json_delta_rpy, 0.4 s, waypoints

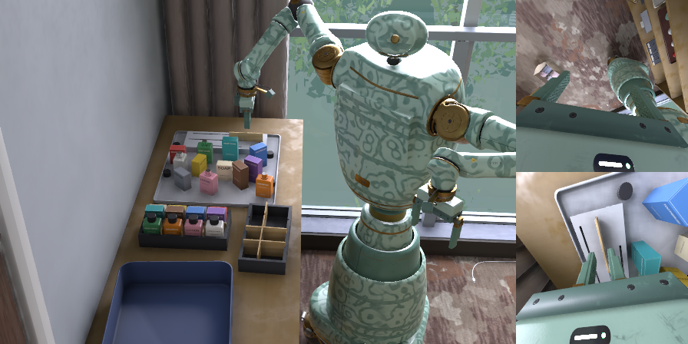R 173 -531 104, 0 0 -100, 70 71 0, 22. L 284 357 217, 0 0 -100, 0 -100 0, 110. Base. Camera 1517 1092 1352, -53 -62 -57, -76 65 0

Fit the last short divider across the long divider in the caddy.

{"right": {"position": {"x": 1.1, "y": 1.8, "z": -53.5}}, "left": {"position": {"x": 0.2, "y": 0.2, "z": -0.1}}, "base": {"forward": 0.0, "left": -0.1, "turn_left": 0.0}}
